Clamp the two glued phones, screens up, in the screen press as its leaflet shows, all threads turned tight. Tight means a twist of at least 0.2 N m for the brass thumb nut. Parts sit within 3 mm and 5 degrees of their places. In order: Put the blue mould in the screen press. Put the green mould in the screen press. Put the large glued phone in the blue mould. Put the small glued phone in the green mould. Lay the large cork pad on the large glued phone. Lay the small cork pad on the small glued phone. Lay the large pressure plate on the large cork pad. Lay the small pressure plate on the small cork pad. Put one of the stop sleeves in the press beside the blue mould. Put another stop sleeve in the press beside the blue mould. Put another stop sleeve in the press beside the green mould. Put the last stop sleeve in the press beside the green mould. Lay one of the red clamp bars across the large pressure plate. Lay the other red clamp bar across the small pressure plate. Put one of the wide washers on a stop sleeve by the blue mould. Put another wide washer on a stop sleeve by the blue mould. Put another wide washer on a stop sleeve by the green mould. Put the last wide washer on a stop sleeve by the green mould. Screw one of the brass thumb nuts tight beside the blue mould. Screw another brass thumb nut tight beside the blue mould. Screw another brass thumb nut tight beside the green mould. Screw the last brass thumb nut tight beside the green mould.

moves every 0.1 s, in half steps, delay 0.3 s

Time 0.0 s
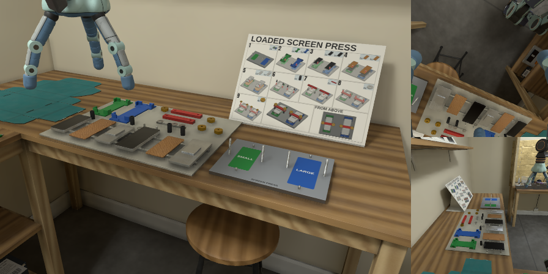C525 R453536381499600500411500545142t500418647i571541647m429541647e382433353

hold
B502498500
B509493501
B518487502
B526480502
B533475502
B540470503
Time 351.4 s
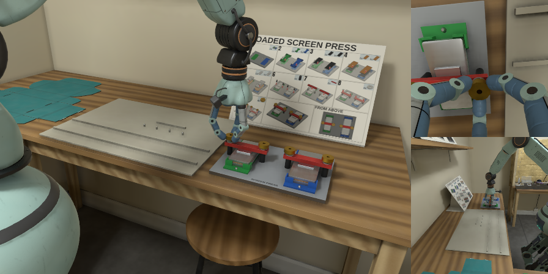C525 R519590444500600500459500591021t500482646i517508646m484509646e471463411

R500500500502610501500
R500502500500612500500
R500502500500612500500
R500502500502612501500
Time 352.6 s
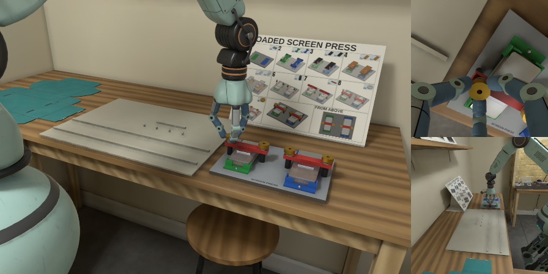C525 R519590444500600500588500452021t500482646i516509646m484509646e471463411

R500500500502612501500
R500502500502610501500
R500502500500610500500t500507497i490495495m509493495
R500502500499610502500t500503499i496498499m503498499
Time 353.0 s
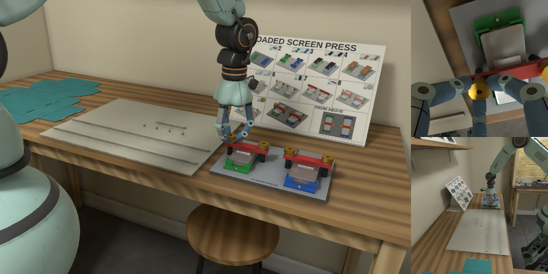C525 R519590444500600500524500403021t500481646i516509646m484509646e471463411

R502502501502602501500t500499500i501501500m499501500
R502502501500564500500t500497500i503502500m497502500
R500502500500522500500t500496500i503502500m497501500
R500500500500504500500
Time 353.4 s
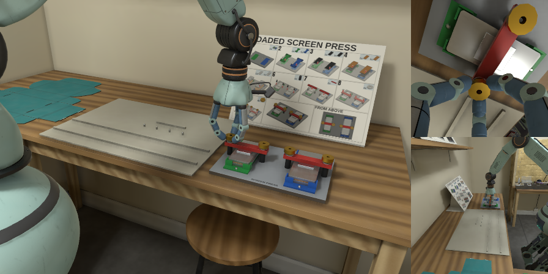C525 R519590444500600500445500417022t500481646i516509647m483509646e471463411

Ri503502500m498501500
R500500500t500499500
R500500500500492500500
R500500500500454500500t500499500m499501500
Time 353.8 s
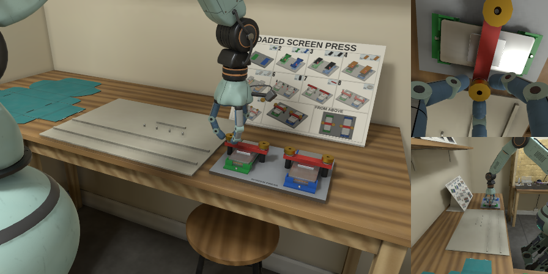C525 R519590444500600500430500429029t500477646i519511647m481511647e471463411

R500500500500412500500
R500500500500394500500
R500500500498392499500
R500500500498388499500
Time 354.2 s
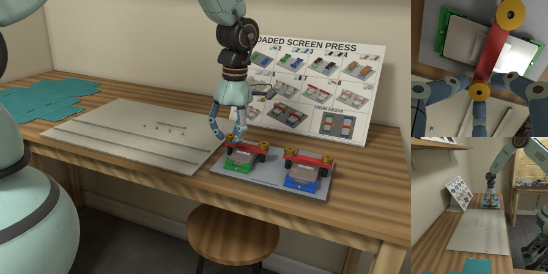C525 R519590444500600500449500414032t500476646i521512647m479512646e471463411

R500500500500388500500
R500500500500390500500
R500500500500392500500
R500500500500388500500
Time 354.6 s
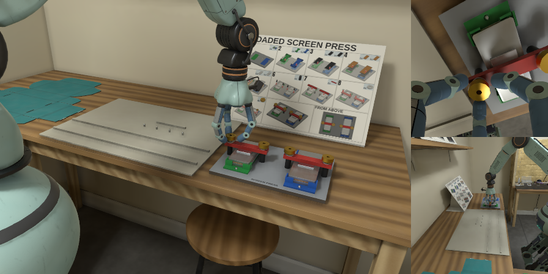C525 R519590444500600500528500404033t500476646i521512647m479512646e471463411

R500500500500390500500
R500500500500388500500
R500500500500390500500
R500500500500390500500
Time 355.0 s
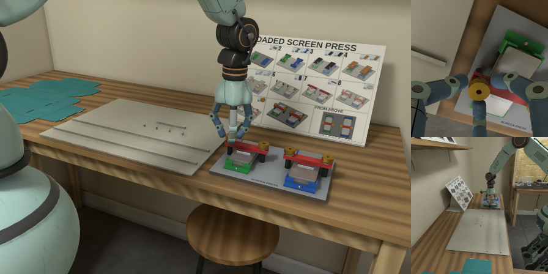C525 R519590444500600500590500456033t500476646i521512647m479512646e471463411

R500500500498390499500
R500500500498390499500
R500500500500388500500
R500500500500390500500
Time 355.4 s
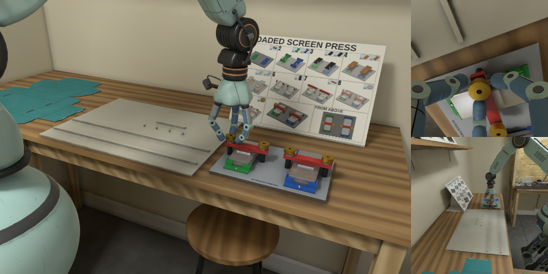C525 R519590444500600500593500536033t500476646i521512647m479512646e471463411

R500500500500390500500
R500500500500388500500
R500500500498388499500
R500500500498392499500
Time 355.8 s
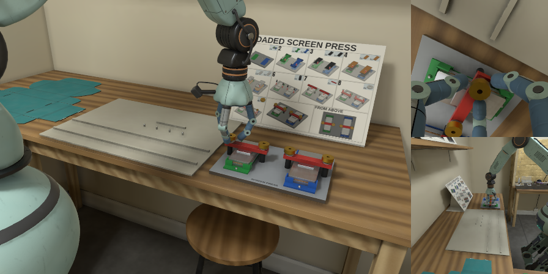C525 R519590444500600500537500593033t500476646i521512647m479512646e471463411

R500500500500390500500
R500500500500388500500
R500500500500388500500
R500500500500390500500
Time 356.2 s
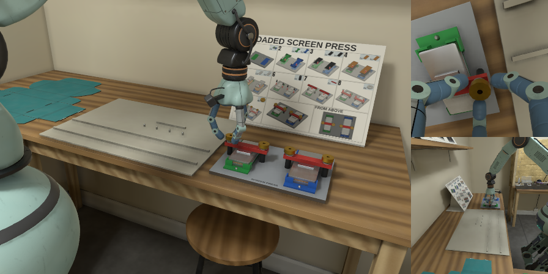C525 R519590444500600500457500590033t500476646i521512647m479512646e471463411

R500500500501388498500t500504500i496498500m504498500
R500500500499388497500
R500500500498398499500i496498500m504498500
R500500500500434500500t500504501i495497500m504497500
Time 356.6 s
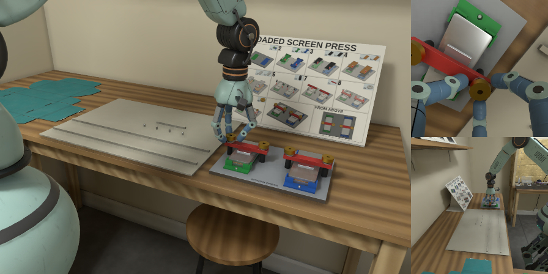C525 R519590444500600500404500529033t500476646i521512647m479512646e471463411

Rm500499500
R500500500500496500500t500504500i500499500
R500500500500508500500t500503498i495497497m506497497
R500502500500546500500t500507496i490494494m512494494
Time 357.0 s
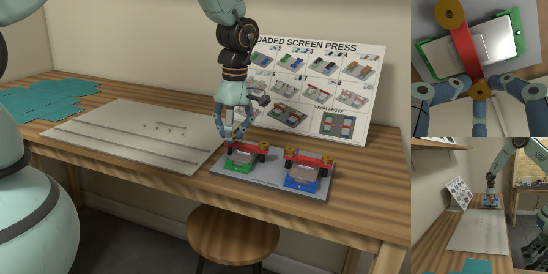C525 R519590444500600500405500470024t500480647i517510647m482510647e471463411

R500502500500588500500
R500500500500606500500
R500500500502610501500t500508497i489494495m511493495
R500500500502610501500t500509496i487494494m512492494
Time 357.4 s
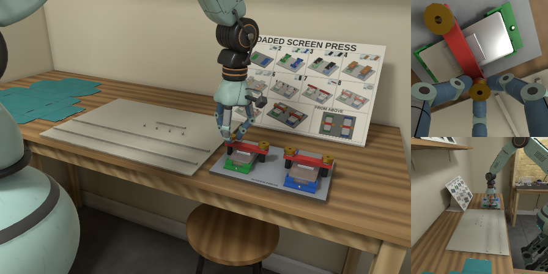C525 R519590444500600500400500492022t500482646i516509646m483510646e471463411

R500498500500612500500t500510495i486493493m513492493
R500500500500612500500
R500500500502612501500
R500498500502610501500
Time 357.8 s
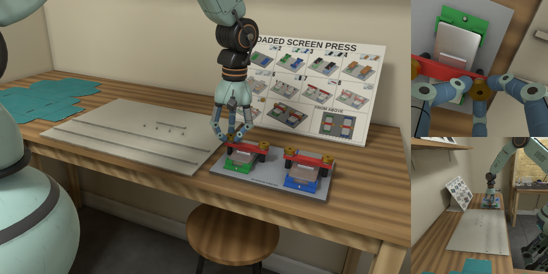C525 R519590444500600500427500568022t500482646i516509646m484510646e471463411

R502498501500610500500
R502498501500612500500
R502498501502610501500
R500500500502612501500
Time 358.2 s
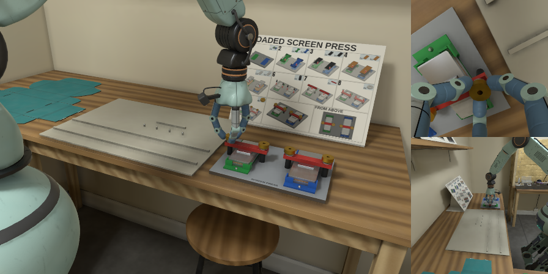C525 R519590444500600500500500600021t500482646i516509646m484510646e471463411

R500500500500612500500
R500498500500612500500
R500498500502610501500i485494493m512492494
R500498500502612501500
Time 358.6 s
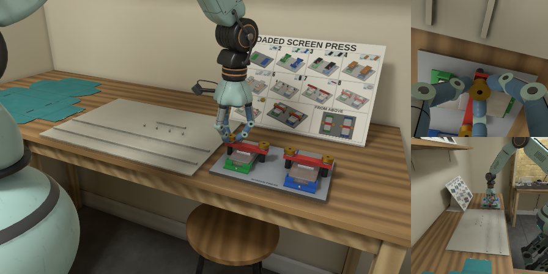C525 R519590444500600500574500567021t500482646i517509646m484509646e471463411

R502498501500610500500
R500498500500612500500
R501498498500612500500
R501498498502610501500
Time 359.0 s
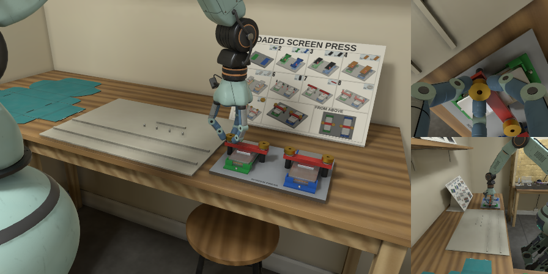C525 R519590444500600500600500491021t500482646i516509646m484509646e471463411

R500498500502610501500
R500498500500610500500
R500498500500612500500
R500498500500610500500
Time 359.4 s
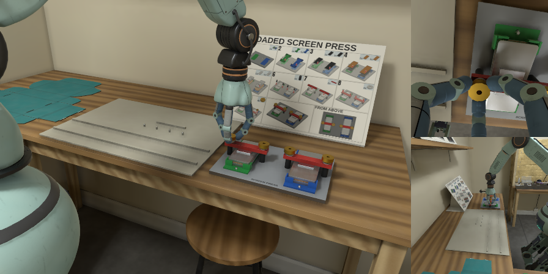C525 R519590444500600500561500421021t500481646i516509646m483509646e471463411

R500498500500612500500t500508497i490495495m511495495
R500498500500612500500t500503499i497498499m504498499
R500498500500602500500t500499500i501500500m499500500
R500498500500566500500t500497500i502502500m497501500
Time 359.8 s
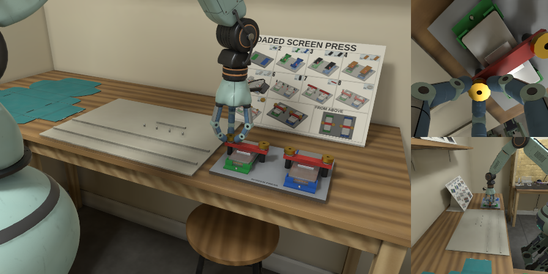C525 R519590444500600500482500402021t500482646i515509646m483509646e471463411

R500500500500524500500t500496500i503502500m496501500
hold
hold
R498500499500484500500t500499500i502501500m499501500
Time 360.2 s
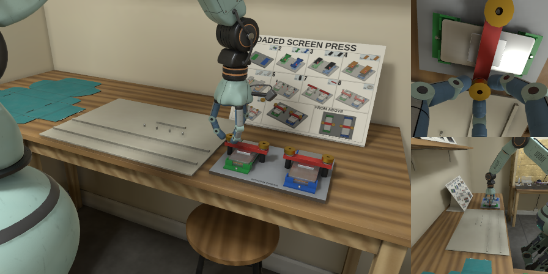C525 R519590444500600500430500429026t500479646i518510647m481511647e471463411

R498500499500464500500t500499500
R500500500500434500500
R500500500500408500500t500499500m500501500
R500500500500392500500
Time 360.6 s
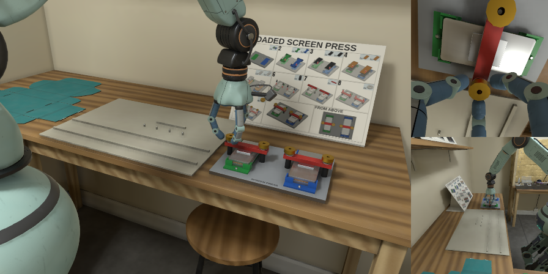C525 R519590444500600500436500423031t500477646i520512647m479511647e471463411

R500500500500392500500
R500500500500392500500
R500500500500390500500
R500500500500392500500
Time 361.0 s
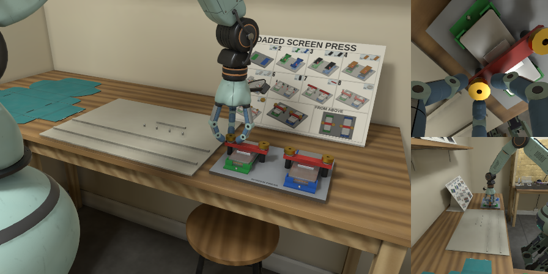C525 R519590444500600500498500400033t500476646i521512647m479512647e471463411

R500500500501390498500
R500500500501394498500
R500500500498394499500
R500500500498392499500
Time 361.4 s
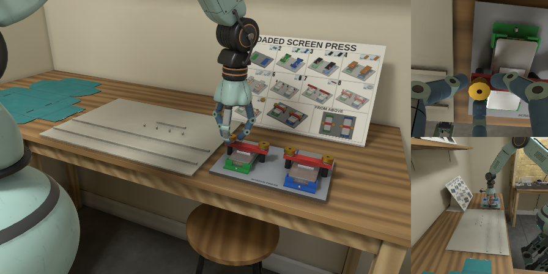C525 R519590444500600500572500431033t500476646i521512647m479512647e471463411

R500500500500392500500
R500500500500392500500
R500500500500394500500
R500500500498392499500
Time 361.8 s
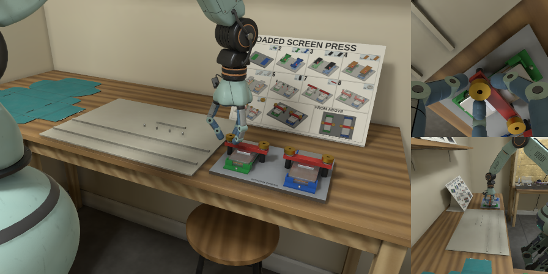C525 R519590444500600500600500504033t500476646i521512647m479512647e471463411

R500500500498392499500
R500500500500392500500
R500500500500390500500
R500500500498392499500
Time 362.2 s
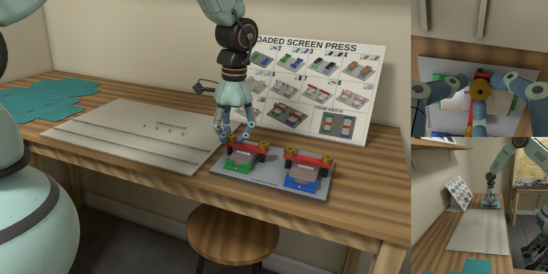C525 R519590444500600500567500574033t500476646i521512647m479512647e471463411

R500500500498394499500
R502500501500392500500
R502500501500392500500
R500500500500390500500
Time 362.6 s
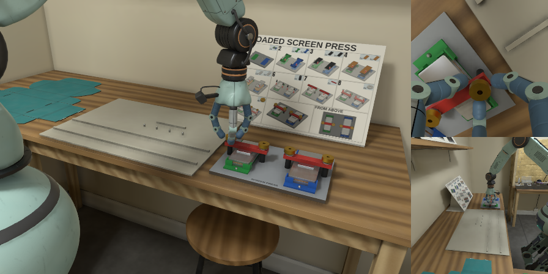C525 R519590444500600500491500600033t500476646i521512647m479512647e471463411

R498500499498392499500
R500500500498394499500
R500500500500392500500t500504500i495497500m505497500
R500502500500392500500
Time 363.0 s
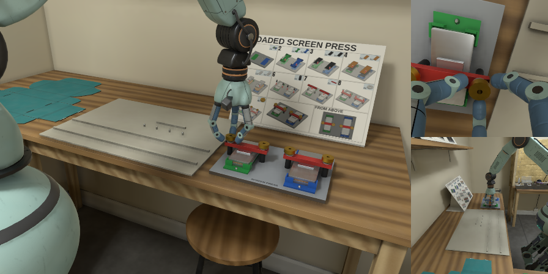C525 R519590444500600500422500562033t500476646i521512647m479512647e471463411

R500502500500400500500t500504501m505497500
R500500500500436500500t500504501i495497500m505497500
Rt500505500i499499499m501500499
Rt500503499i496497498m505498498
